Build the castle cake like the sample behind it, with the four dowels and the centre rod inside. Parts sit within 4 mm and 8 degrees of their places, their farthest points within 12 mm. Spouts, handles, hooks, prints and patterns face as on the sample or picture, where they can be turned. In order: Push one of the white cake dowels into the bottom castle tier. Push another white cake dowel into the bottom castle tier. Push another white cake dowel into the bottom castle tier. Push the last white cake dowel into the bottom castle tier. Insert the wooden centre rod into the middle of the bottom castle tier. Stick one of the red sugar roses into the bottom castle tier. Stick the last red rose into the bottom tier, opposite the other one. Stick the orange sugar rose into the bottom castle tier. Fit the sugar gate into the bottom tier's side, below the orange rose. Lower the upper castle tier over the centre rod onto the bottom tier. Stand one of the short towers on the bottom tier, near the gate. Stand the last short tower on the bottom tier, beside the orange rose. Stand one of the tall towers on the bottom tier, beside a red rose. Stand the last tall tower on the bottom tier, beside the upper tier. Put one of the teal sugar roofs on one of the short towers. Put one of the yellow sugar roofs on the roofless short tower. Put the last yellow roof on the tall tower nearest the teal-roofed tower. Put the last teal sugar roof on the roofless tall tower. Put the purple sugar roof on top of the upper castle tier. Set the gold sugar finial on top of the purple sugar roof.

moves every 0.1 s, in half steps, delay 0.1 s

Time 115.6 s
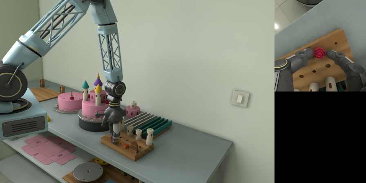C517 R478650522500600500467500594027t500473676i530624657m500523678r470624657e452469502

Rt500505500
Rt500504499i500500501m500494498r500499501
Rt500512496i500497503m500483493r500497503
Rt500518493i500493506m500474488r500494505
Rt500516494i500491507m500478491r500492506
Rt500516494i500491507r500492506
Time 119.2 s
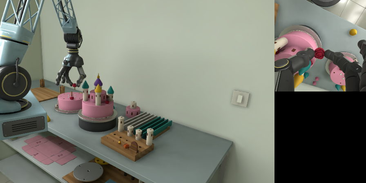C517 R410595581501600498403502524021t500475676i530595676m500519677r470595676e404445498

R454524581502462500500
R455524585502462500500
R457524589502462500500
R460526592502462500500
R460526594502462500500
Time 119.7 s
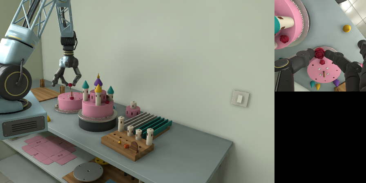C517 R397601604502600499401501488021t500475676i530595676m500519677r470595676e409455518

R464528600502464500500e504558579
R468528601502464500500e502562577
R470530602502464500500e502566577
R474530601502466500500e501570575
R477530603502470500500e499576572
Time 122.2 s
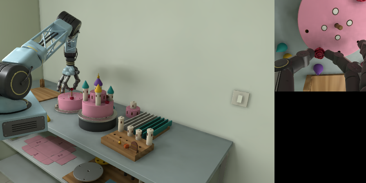C517 R381631670501600501432501427021t500475676i530595676m500519677r470595676e407511569

hold
hold
R502510498
R500520500
R500526500
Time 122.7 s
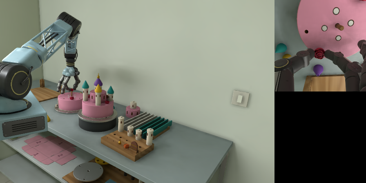C517 R381633670501600501432501427021t500475675i530595676m500519677r470595676e407512569

R500524500
R502516498
hold
Rt500516494
R500506500
Rt500513496m500483494
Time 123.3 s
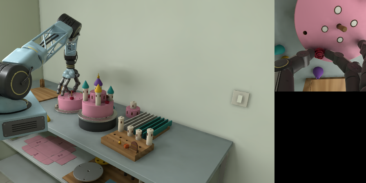C517 R381635670501600501432501427021t500475675i530595676m500519677r470595676e407513570

Rt500504499m500494499
Rt500499500m500500501
Rm500501500
Rt500499500
Rm500502500
Rt500497500m500503500
Rt500492500i500510495m500510501r500510495
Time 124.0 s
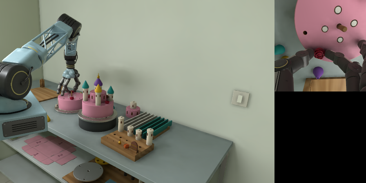C517 R381635670501600501432501427024t500473675i530595676m500521677r470595676e407513570

Rt500491500i500517491m500512501r500517491
Rt500490500i500519489m500513501r500517491
Rt500492501i500516489m500512502r500516489
Ri500511491m500511502r500514490
Rt500501501i500511491m500504502r500512490
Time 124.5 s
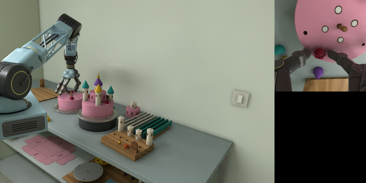C517 R381636670501600501432501427042t500464675i530616665m500529676r470614665e407513570

Rt500505499i500506495m500495500r500506495
Rt500512497i500497502m500485496r500496503
Rt500518495i500493506m500475492r500492506
R500502500i500492506m500479493
R500490500t500495502i500506495m500512504r500506495
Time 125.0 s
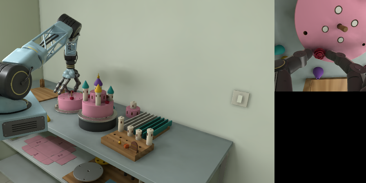C517 R381636670501600501432501427022t500473673i530618662m500518674r470617663e407513570

R502474500t500493503m500516505
R503452495t500492503m500517505
R505438485t500496502m500507502
R515432462500502500500t500499500m500499500
R525430442500504500500t500501500
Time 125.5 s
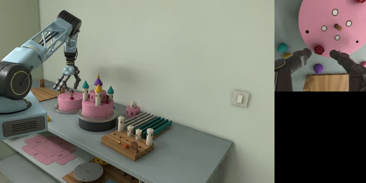C517 R382625668501600501432502427045t500466677i530624657m500534679r470624657e409504565

R531430424m500497499
R534432417498504500500
R535438415498504500500
R537442415498504500500
R539444412498504500500
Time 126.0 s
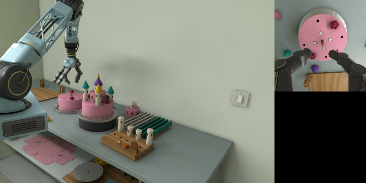C517 R390609650501600502429502429040t500467676i530625657m500531678r470624657e415484550

R541444412498506500500
R543448413498506502500
R545450411496506501500
R547454411496506501500
R549456410498506500500
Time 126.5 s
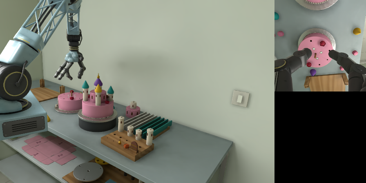C517 R401595626501600502426502433040t500467676i530625657m500531678r470624657e419465528

R551460410498506500500
R553462409498506500500
R553466411498506500500
R555470411498508500500
R558474408496508501500
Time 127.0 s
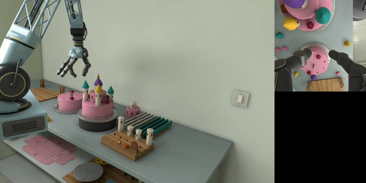C517 R414584602501600502422502437040t500467676i530625657m500531678r470624657e418451504

R560476408496508501500
R561480410498508502500
R561486412498508500500
R563494411498506500500
R565502413498506500500
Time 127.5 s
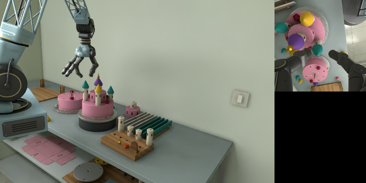C517 R430579578501600501418501443040t500467676i530625657m500531678r470624657e411443484

R565512413498508500500
R566520415498508500500
R565530419498506500500
R565538421498506498500
R566546425500506498500
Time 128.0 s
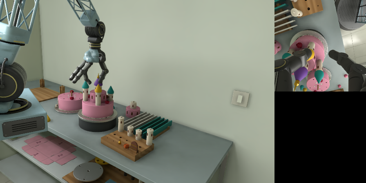C517 R448583555500600501415500448040t500467676i530625657m500531678r470624657e408440474

R564552427500506500500
R561558430498506500500
R560562434498506498500
R558566437500506498500
R557568441
